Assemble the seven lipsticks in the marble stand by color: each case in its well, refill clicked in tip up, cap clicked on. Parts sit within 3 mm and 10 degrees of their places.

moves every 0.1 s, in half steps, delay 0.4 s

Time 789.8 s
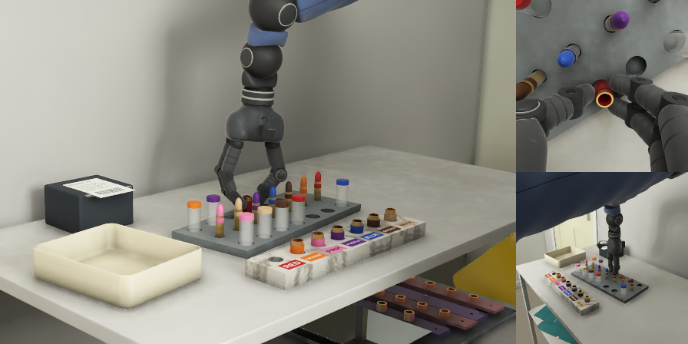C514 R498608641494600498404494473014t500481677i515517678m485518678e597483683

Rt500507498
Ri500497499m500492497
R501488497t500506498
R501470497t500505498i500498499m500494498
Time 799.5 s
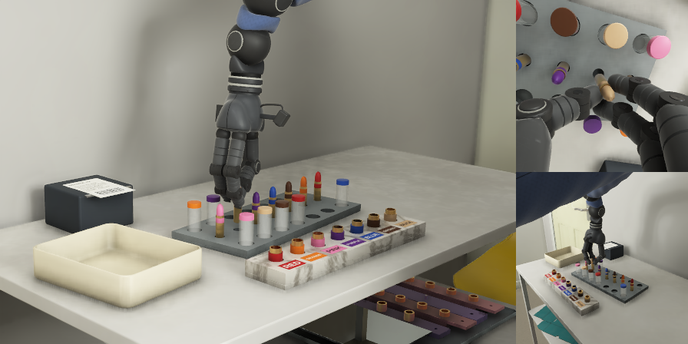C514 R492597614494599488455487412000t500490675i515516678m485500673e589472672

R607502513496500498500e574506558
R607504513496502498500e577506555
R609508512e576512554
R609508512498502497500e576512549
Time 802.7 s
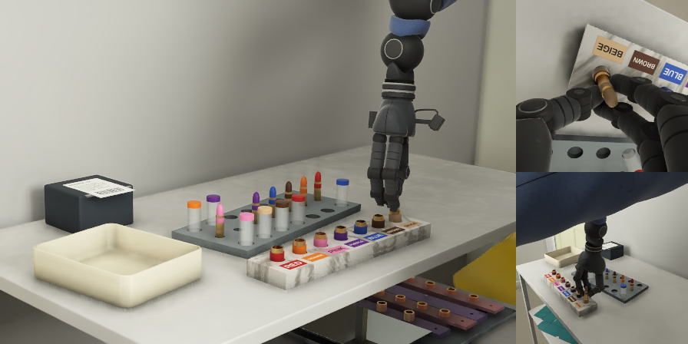C514 R561601623495599484453483413000t500491674i515517678m485500674e640476704

hold
hold
R500498500
R502494499
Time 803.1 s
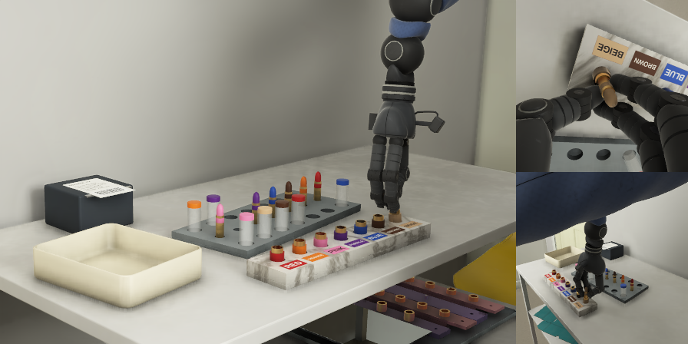C514 R561602623495599484453483413000t500491674i515517678m485500674e639476704

R502492499
R501488497
R501486497
R501486497
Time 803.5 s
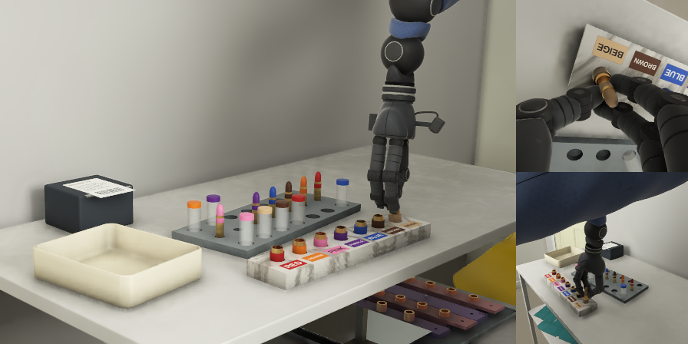C514 R561602623495599484453483413000t500491674i515517678m485500674e639476704

R501490497
hold
hold
R502506496
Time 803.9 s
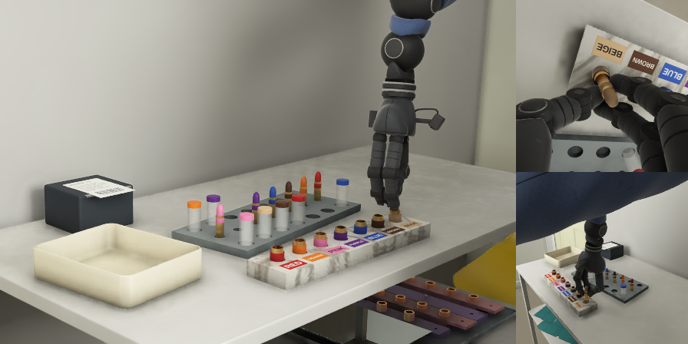C514 R561601623495599484453483413000t500491674i515517679m485500674e640475704

R504512495t500515493i500481493m500493497
R504508495t500505498i500493498m500497499
Rt500499500i500501500m500501500
Rt500498500i500502500m500502500
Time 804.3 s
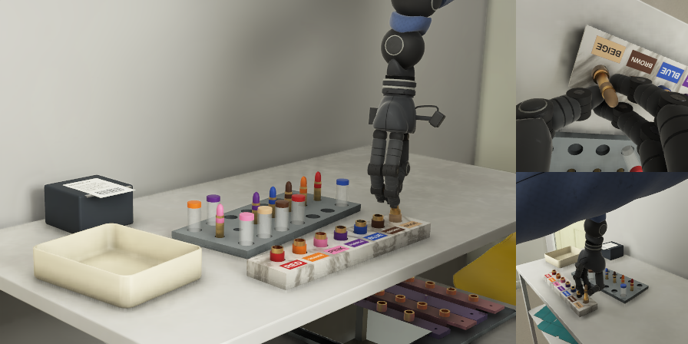C514 R561600623495599484453484413000t500491674i515517679m485500674e640475704

R501498497t500497499i500503499m500504500
Rt500497499i500503499m500505500
Rt500493501i500505499m500514502
Rt500492502i500503500m500514503
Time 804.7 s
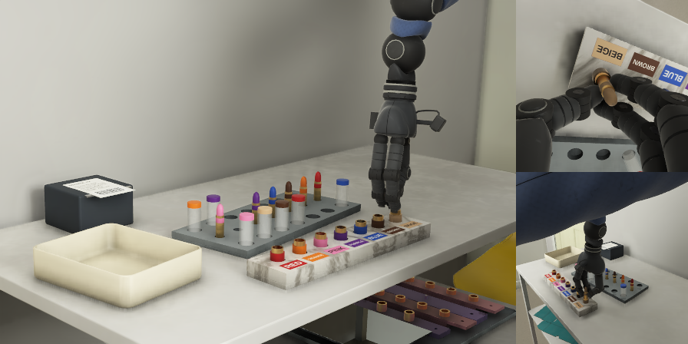C514 R561602622495599484453484413000t500490675i515518679m485501674e639476704

Rt500493502i500499500m500512503
Rm500507502
Rt500498501
R502498496501502502500m500502501
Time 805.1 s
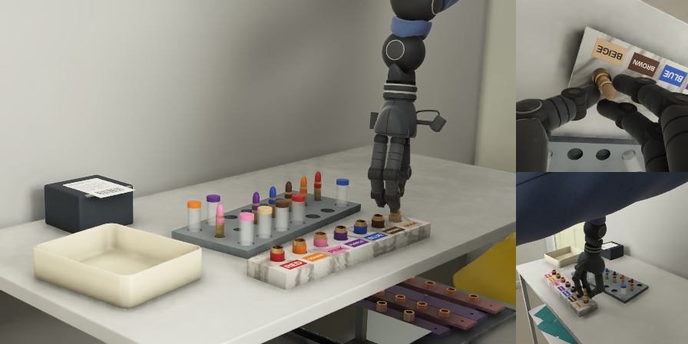C514 R561602622495599484453484413006t500486674i515522678m485507674e639476704

R504496495i500499500
R504492495501500502500
R504490495502500503500m500501500
R504488495
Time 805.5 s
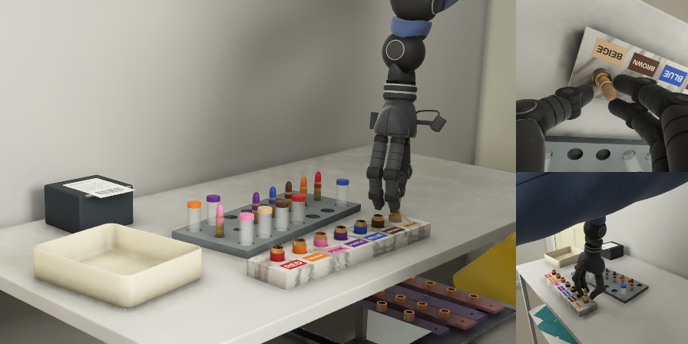C514 R561602622495599484453484413019t500479676i515522678m485519677e639476704

R504488495
hold
hold
hold
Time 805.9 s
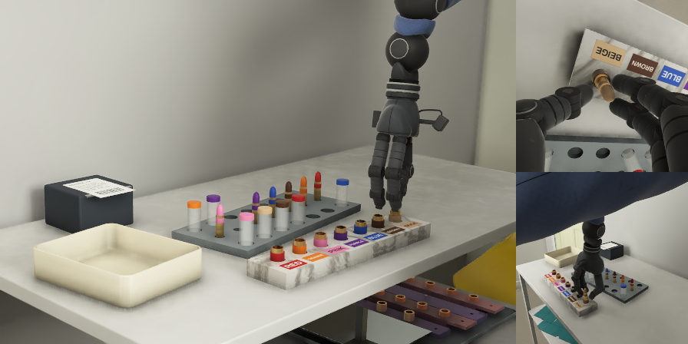C514 R562601622493599485453484413019t500478677i515521678m485520678e640475704

R501496497t500505500i500495500m500495500
R499496498
Rt500505500i500495500
Rt500505500i500495500m500495500
Rt500505500i500495500m500495500
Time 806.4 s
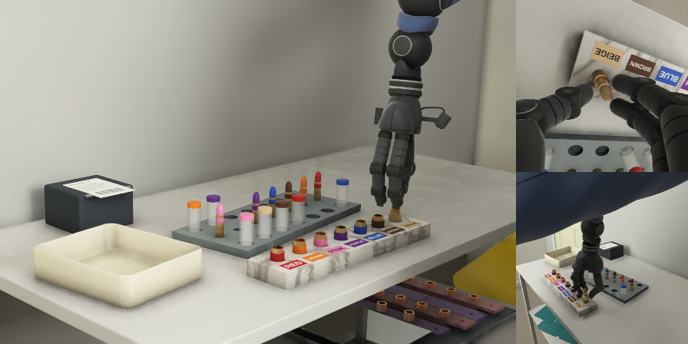C514 R562600622493599485453484413019t500478677i515521678m485521678e641475704

Rt500501500i500499500m500495500
Rt500499500m500495500
Rm500495500
R501504497t500502499i500497499m500500499
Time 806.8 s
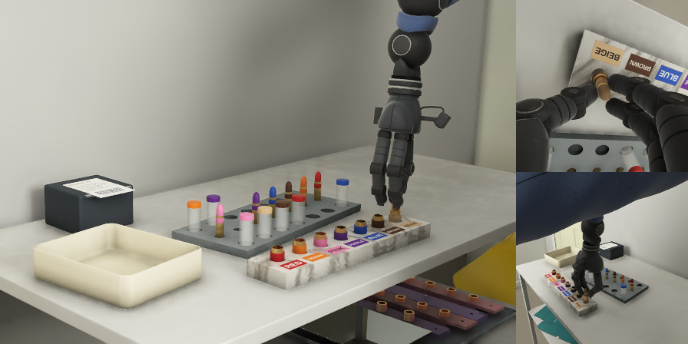C514 R562600622493599485453484413008t500485677i515515679m485515678e641475704

R501508497t500512495i500490496m500494497
R501510497t500521490i500483493m500488494
R501508497501500502500t500526487i500477490m500483492
Rt500522488
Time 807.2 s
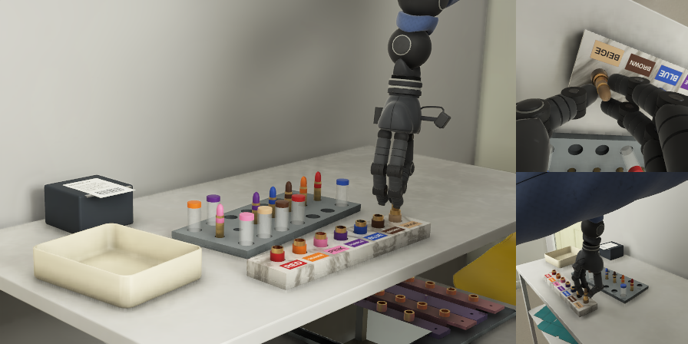C514 R562600622492599485453484413005t500484677i515515679m485509678e641475704

Rt500521489i500475489
hold
hold
R501500497
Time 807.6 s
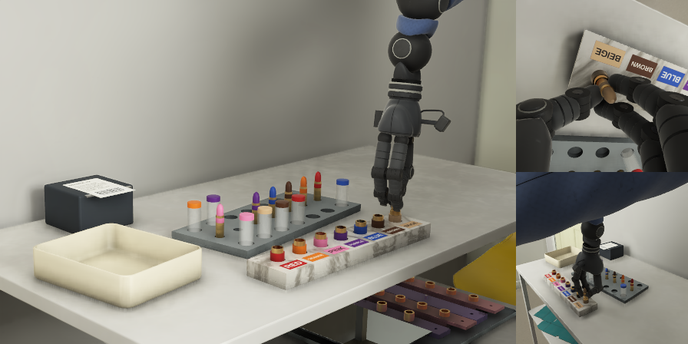C514 R562601622492599485453483413000t500490675i515516678m485501674e640476704

R501496497
R501492497e503494498
R501488497
R501486497
R501486497
hold
